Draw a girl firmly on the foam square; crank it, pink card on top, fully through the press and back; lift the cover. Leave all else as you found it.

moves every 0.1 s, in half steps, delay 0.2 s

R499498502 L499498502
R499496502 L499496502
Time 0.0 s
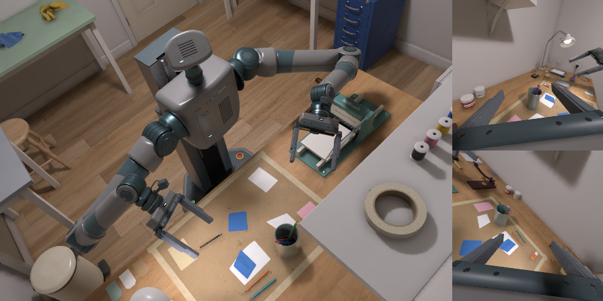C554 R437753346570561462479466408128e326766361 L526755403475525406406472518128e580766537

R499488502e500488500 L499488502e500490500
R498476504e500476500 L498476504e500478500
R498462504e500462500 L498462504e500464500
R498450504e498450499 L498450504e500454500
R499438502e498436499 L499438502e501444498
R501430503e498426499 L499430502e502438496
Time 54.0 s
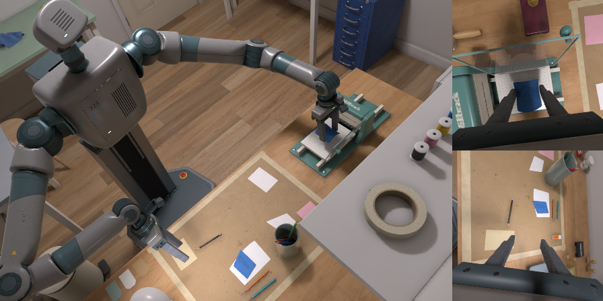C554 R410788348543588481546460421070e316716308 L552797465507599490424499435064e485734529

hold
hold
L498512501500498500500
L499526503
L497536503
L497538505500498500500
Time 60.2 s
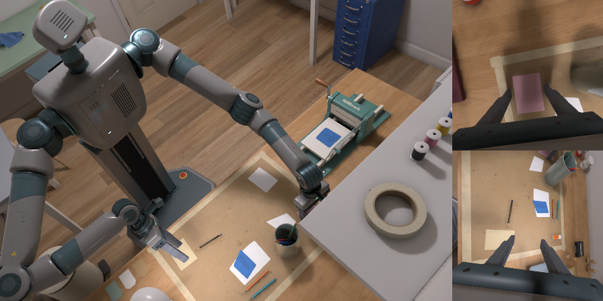C554 R409788348543588481546460421070e316716308 L528819386509599489422500438073e473739462

hold
hold
hold
hold
L499482504e497500499
L500458506e507496510
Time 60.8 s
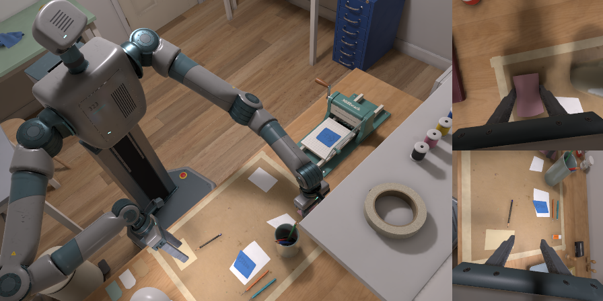C554 R409788348543588481546460421070e316716308 L528819386508599489422500438063e473739462

L495426518500500500503e520494536
L489406537e530494562
L478410570500498500500
L471426599500498500497
L464448620501496502500
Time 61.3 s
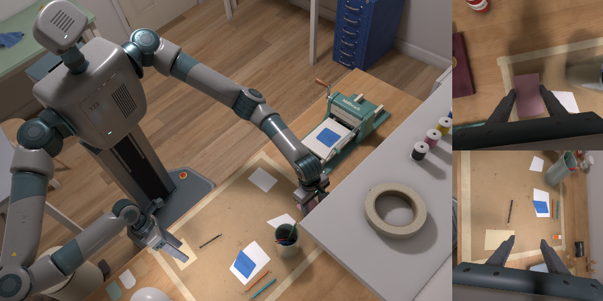C554 R410788348543588481546460421070e316716308 L527808389509599489422500438066e476739468

L464458631501496502500
L465466635501496502500
L468468638501496502500
L483472638
L500476639501496504500e501498621
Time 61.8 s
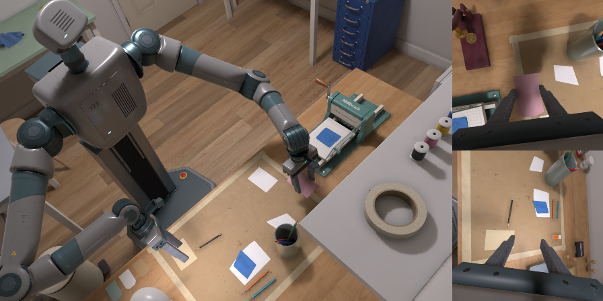C554 R410788348543588481546460421070e315716308 L521798412510599489423501436063e482743495

L524482635
L547488630
L571494618501498502500
L586500607
L598502597
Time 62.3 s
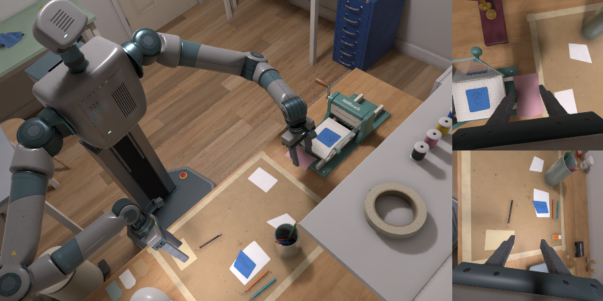C554 R410788348543588481546460421070e316716308 L524794439509599489425500434063e482742521

L602504592
L602504585
L596504579
L580504567
L559502553
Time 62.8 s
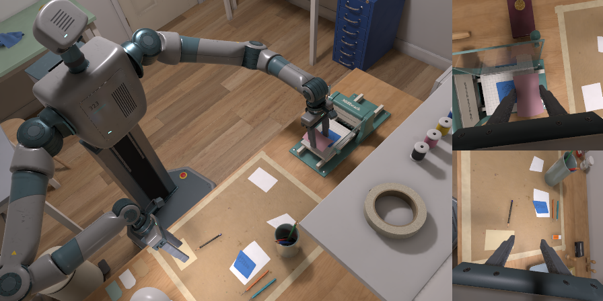C554 R410788348543588481546460421070e316716308 L544795458508599489425499434063e483736531

L537500532
hold
L507498508
hold
hold
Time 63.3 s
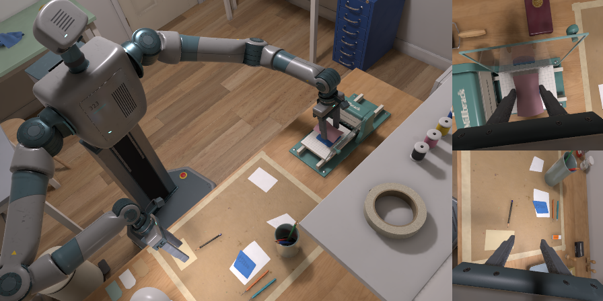C554 R410788348543588481546460421070e316716308 L554796467508599489425499434063e484733531

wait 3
L497498499
L497498497
hold
hold
L496496499
hold
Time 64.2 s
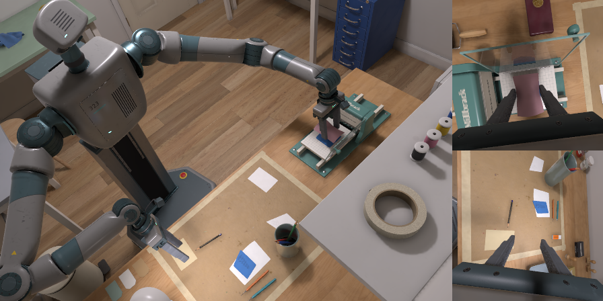C554 R410788348543588481546460421070e316716308 L554796467509599490425500434063e484733531

hold
hold
L498512501
L498526501
L498538501
L498538501
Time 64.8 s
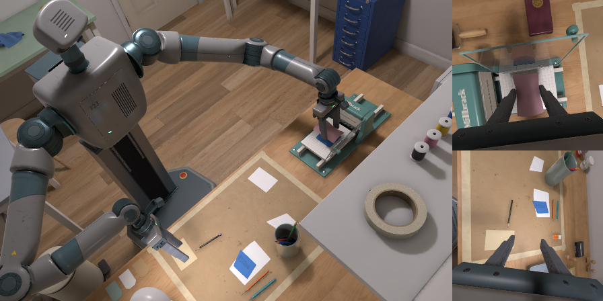C554 R410788348543588481546460421070e316716308 L554796467509599490425500434063e484733531

L498534501
L498526501
L498516501
L498506501499500498525
hold
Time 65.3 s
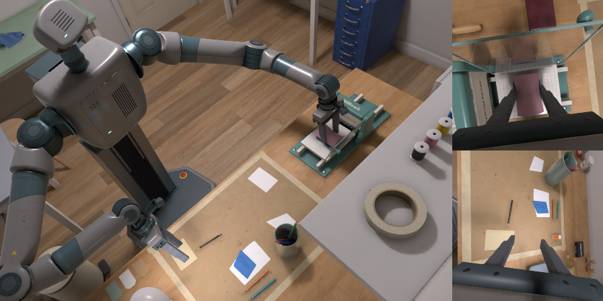C554 R410788348543588481546460421070e316716308 L554804467509599490425500434063e483736530

hold
hold
hold
hold
L498476501
L497450499500500500460
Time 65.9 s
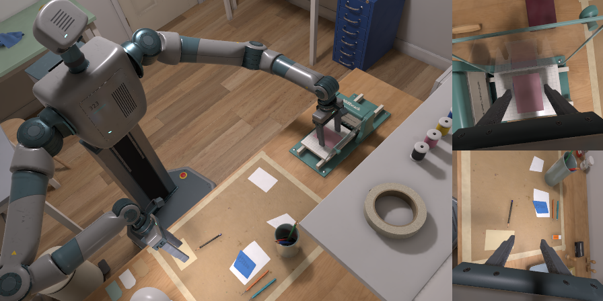C554 R410788348543588481546460421070e316716308 L554805467509599489425500434088e483737530

L495414491500500500460e513476494
L489392478501500502460
L481384452503500501489
L473388429503500503500
L467394410
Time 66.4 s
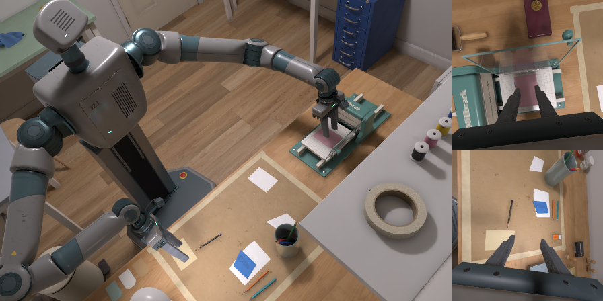C554 R410788348543588481546460421070e316716308 L553792465509599489425500434038e485733531

L467400401503500503500
L475410393503500503500
L490424390
L514458397503500501500
L534494414
